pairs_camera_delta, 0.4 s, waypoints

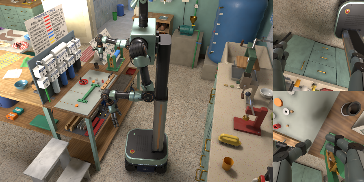R -361 -326 2215, 0 78 63, -18 -62 77, 30, tips 0 -24 146, 12 23 147, -12 23 147. L -141 223 1679, 36 84 41, 14 -48 86, 126, tips 0 75 145, 12 -74 147, -12 -74 147. Base. Camera 1293, -1 -78 -62

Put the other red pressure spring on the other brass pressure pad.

R: position x=+13 y=+148 z=-77 rotation rx=-0.4 ry=-11.1 rz=-9.8 thumb thumb_x=+0 thumb_y=+1 thumb_z=+0 index index_x=+0 index_y=-1 index_z=+0 middle middle_x=+0 middle_y=-1 middle_z=+0 | L: position x=+0 y=+0 z=+0 | base forward=+0 left=+0 turn_left=+0.0
